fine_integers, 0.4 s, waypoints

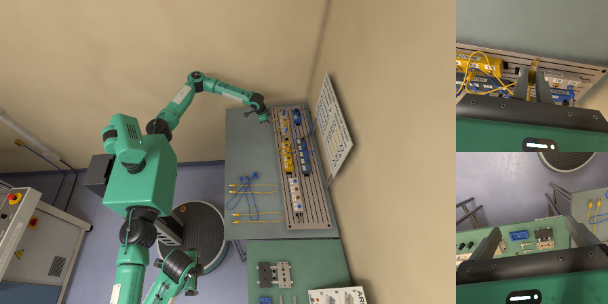R 298 -385 372, 0 0 -100, 0 100 0, 110. L 640 476 150, 30 0 -95, 2 100 0, 14. Base. Camera 527 -484 1298, -10 55 -83, 99 0 -12
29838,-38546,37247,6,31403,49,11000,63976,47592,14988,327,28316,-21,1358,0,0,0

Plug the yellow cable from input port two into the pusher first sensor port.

29855,-38567,37259,5,31406,58,11000,70910,49473,15019,-296,25315,161,0,0,-7,-4
